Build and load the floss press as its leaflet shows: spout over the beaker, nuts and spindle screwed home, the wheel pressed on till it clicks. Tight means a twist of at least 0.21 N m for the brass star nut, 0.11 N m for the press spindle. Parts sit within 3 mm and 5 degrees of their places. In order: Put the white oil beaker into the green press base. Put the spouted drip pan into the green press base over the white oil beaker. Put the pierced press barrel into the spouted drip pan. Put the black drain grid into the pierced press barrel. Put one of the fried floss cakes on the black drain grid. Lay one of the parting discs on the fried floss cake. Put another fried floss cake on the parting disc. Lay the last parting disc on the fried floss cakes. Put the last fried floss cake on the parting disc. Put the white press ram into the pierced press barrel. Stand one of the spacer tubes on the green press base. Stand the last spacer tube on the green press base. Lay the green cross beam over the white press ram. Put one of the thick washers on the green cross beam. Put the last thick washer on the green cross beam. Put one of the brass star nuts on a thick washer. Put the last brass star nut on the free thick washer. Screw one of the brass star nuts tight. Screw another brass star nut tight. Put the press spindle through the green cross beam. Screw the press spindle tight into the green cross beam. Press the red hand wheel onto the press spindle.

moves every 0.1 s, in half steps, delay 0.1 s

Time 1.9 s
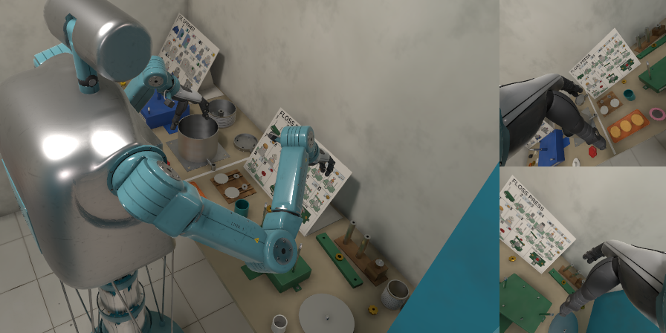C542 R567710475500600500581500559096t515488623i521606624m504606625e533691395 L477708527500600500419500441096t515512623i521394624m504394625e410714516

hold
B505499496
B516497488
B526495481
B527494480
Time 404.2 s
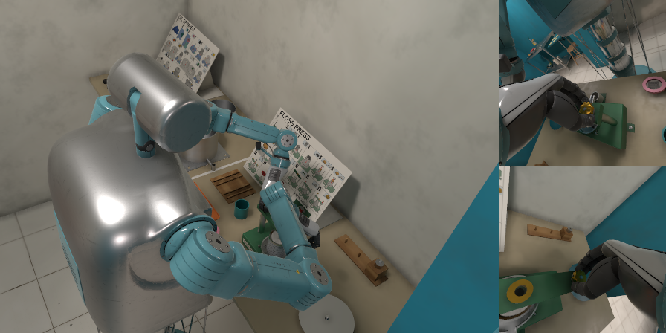C542 R569763456500600500598500479022t514527624i523562625m506565625e556713390 L543763496500600500525500597022t516472624i524434625m506436625e485698520

R495500498501518502500 L498498501501530502500t499473490i498515495
R495500498501508502500 L497498499503528501500
L497500499502518499500
hold
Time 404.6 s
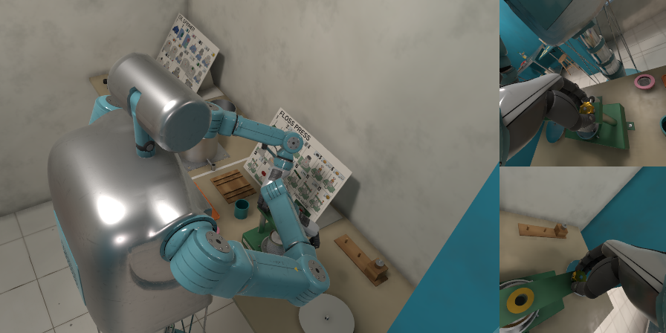C542 R569763456500600501594500467022t514526624i523562625m506565625e555714392 L543763496500600500543500591022t517472624i524434625m506436625e490696515

R495500498498500501500 L498498501500502500500
hold
Lt497474490
R495500498499502503500t510526491
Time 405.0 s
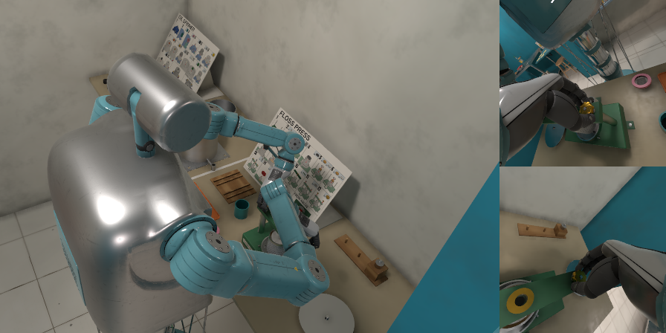C542 R569763456501600501594500467022t514527624i523562625m506565625e555714392 L543763496500600500545500589022t517472624i524434625m506436625e491696514

R495502498499514503500
R495500498498524501500
R496500500498518501500
hold
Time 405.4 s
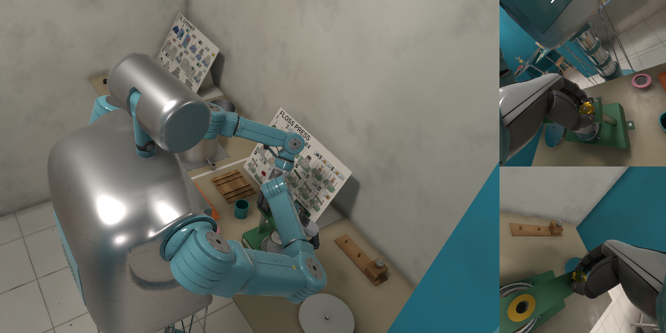C542 R569763456500600500591500459022t514527624i523562625m506565625e554714394 L543763496500600500545500589022t516472624i524434625m506436625e491696514

hold
Rt501523492m499485493
R497498499500500500500
Rt499523492i498486495
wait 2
Rt499520494i498489497m500488495 Lt498478493i498513496m500510496
Rt499508498i499495499m500495498 Lt499490498i499505499m500504499
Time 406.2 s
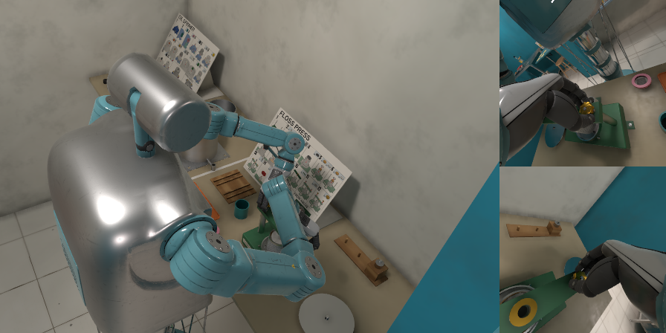C542 R569763457501600501590499456020t520527624i523561625m506565625e553714395 L543763496500600500545500589023t516472624i524434625m506436625e491696514

Rt500499500i500501500m500501500 Lt500501500i500499500m500499500
R497500499 Li500499500
Rt500499500i500502500m500502500 Lt500501500i500498500m500498500
Rt500499500i500502500m500502500 Lt500501500i500498500m500498500
Rt500496500i500505500m500504500 Lt500504500i500496500m500496500
Rt497490500i500513500m500509500 Lt499510500i500492500m500490500
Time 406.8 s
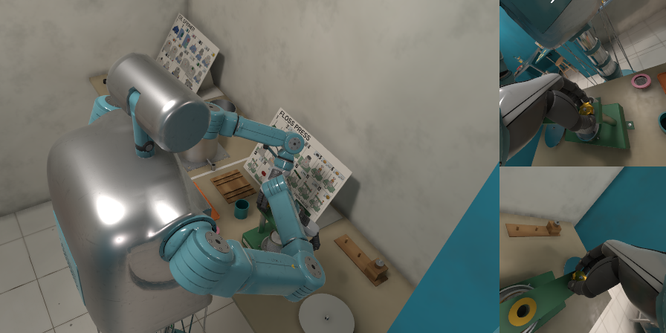C542 R569763457501600500590499456026t520525624i524564625m506568625e553714395 L543763496500600500545500589028t516475624i524431625m506432625e491696514

Rt496492500i500513500 Lt499508500m500492500
Rt496496500i500507500
Lt500501500
hold
Rt499500500
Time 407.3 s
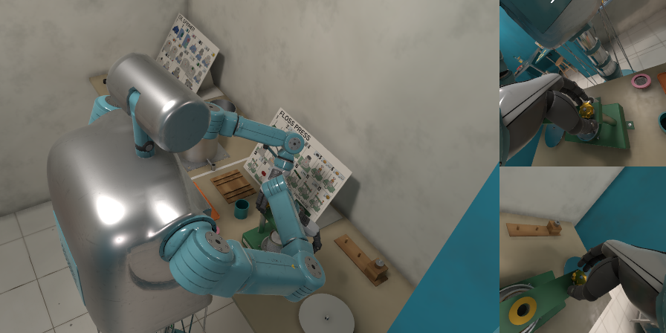C542 R569763457501600500590500456044t516517624i524576625m506576625e553714395 L543763496500600500545500589044t515483624i524424625m506424625e491696514

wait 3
L500500500500496500500
L500500500500470500500
L500502500500444500500
L498502501500430500500
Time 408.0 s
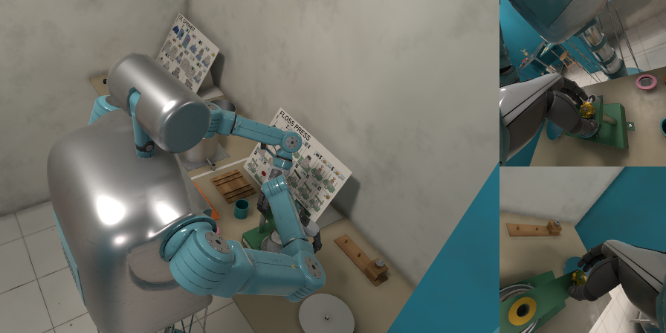C542 R569763456501600500590500456044t515517624i524576625m506576625e553714395 L543763496500600500532500595044t515483624i524424625m506424625e489697516

L498500501500426500500
L500498500499426498500e432508553
L500500500497428499500
L500500500497428499500
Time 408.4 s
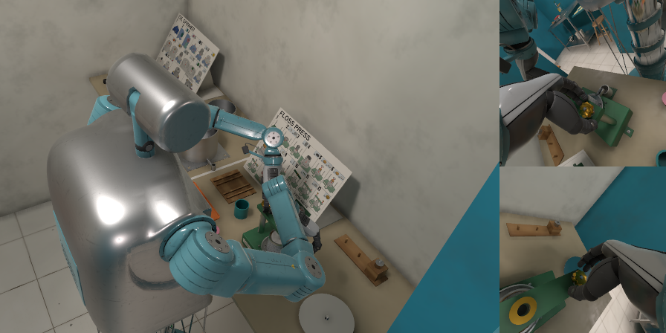C542 R569763457501600500590500456044t515517624i524576625m506576625e553714395 L543763496500600501479499598044t515483624i524424625m506424625e475700528

L500500500500428500500
L499500498500428500500
L500500500500428500500e459488525
L498500501499428498500
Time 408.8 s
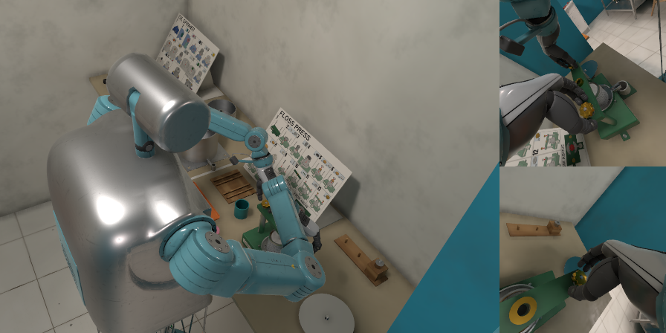C542 R569763457501600500590500456044t515517624i524576625m506576625e553714395 L543763496499600501433499574044t515483624i524424625m506424625e463700535

L499500498497428499500
L498500496498426501500
L502498499500426500500
L501500502500426500500
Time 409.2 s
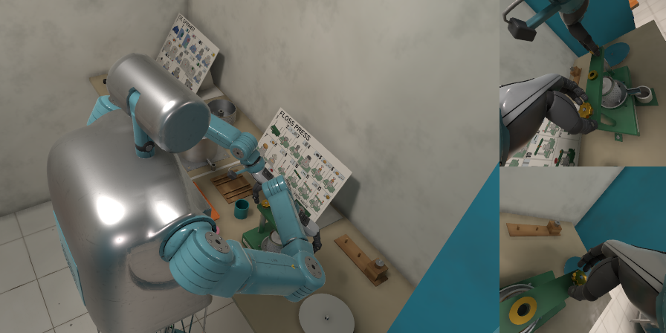C542 R569763457501600500590500456044t515517624i524576625m506576625e553714395 L543763496499600500404499530044t515483624i524424625m506424625e458701537

L501500502499426498500
L501500502501426497500
L501500502502426499500
L502500499501428502500
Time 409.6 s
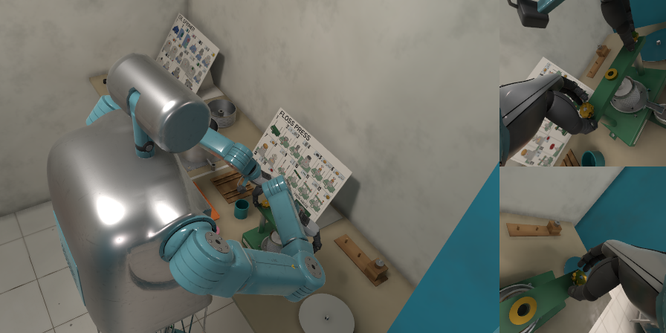C542 R569763457501600500590500456044t515517624i524576625m506576625e553714395 L543763496500600500403500476044t515483624i524424625m506424625e457709532

L502500499501432502500
L500502500503456501500
hold
L498502501500498500500
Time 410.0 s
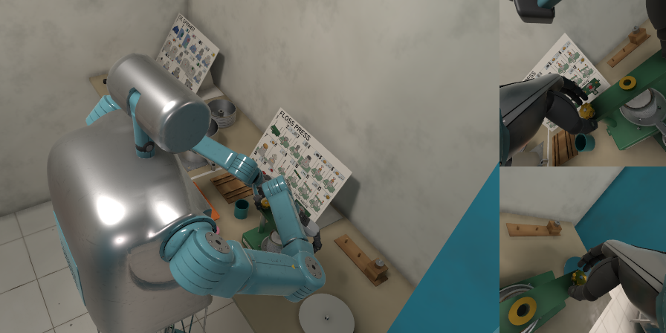C542 R569763456501600500590500456044t515517624i524576625m506576625e553714395 L543763496500600500419500441044t515483624i524424625m506424625e462716524

Le502494504
hold
hold
Lt500497500i500503500m500503500
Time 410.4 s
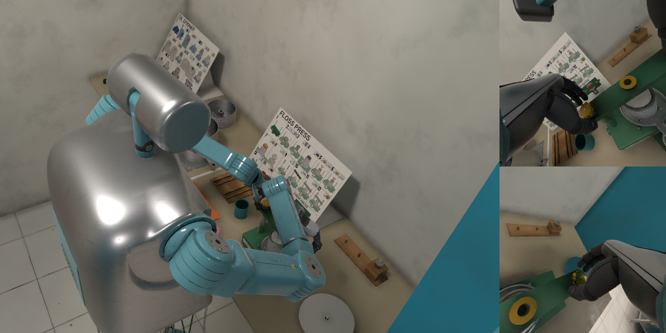C542 R569763457501600500590500456044t515517624i524576625m506576625e553714395 L543763496500600500419500441044t515483624i524424625m506424625e463716525

Lt500494500i500505500m500505500
Li500505500
Lt500495500i500505500m500505500
Lt500496500i500505500m500505500
Lt500496500i500505500m500505500
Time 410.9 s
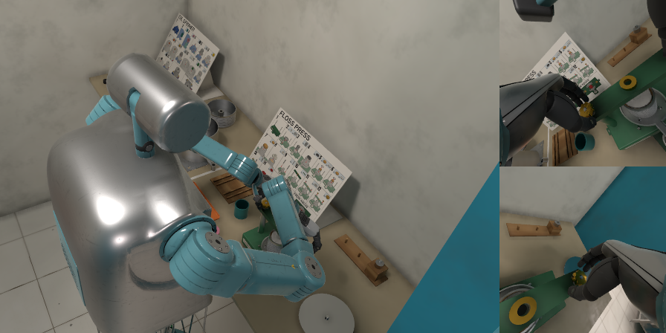C542 R569763457501600500590500456044t515517624i524576625m506576625e553714395 L543763496500600500419500441033t516477624i524429625m506429625e463715525

Lt500496500i500505500m500505500
Lt499498500i500505500m500505500
Lt499501500i500500499m500505500
Lt500489497i499505498m500504498
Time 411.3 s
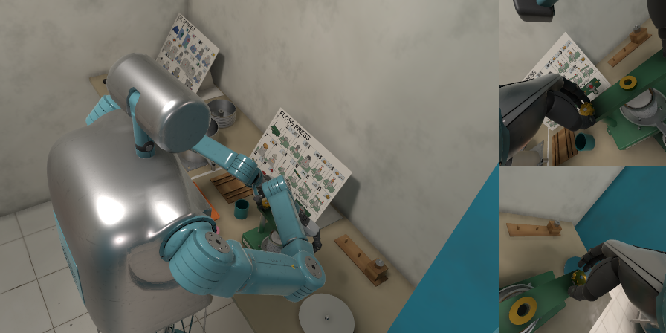C542 R569763457501600500590500456044t515517624i524576625m506576625e553714395 L543763496500600500419500441026t515475625i524434626m506435626e463715525

Lt502478493i498510497m500508496
Lt502477493i498511497m500508496
L500500500500502500500t502480494
L500500500500516500500
L500500500500532500500
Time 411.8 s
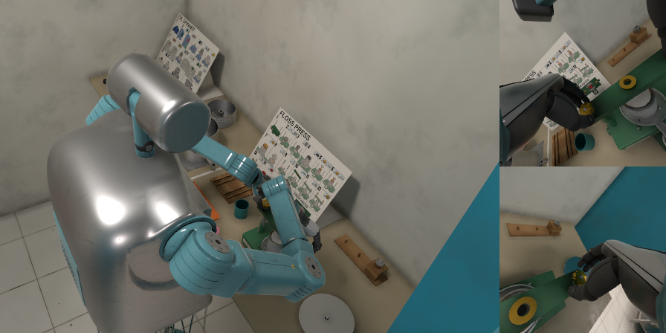C542 R569763457501600500590500456044t515517624i524576625m506576625e553714395 L543763496500600500419500441023t515473624i524435625m506435625e463715525

L500500500500540500500
L502500499500540500500t500478493i499512497m500509496
L501500497500540500500t499475491i499513496m500510496
L501498497500540500500t498472490i498514496m500510496
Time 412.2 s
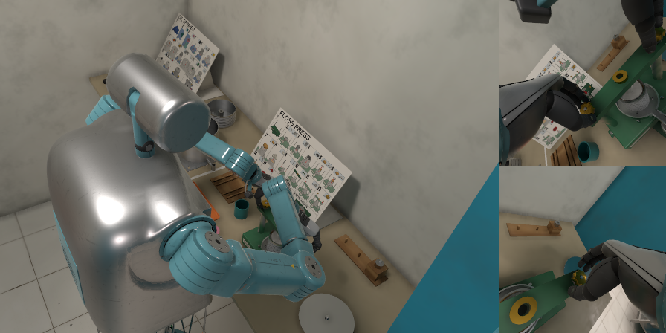C542 R569763457501600500590500456044t515517624i524576625m506576625e553714395 L543763496500600500407500464022t519473624i524435625m506437624e459712529

L501498497500526500500
Lt497473490
Li498515495
hold
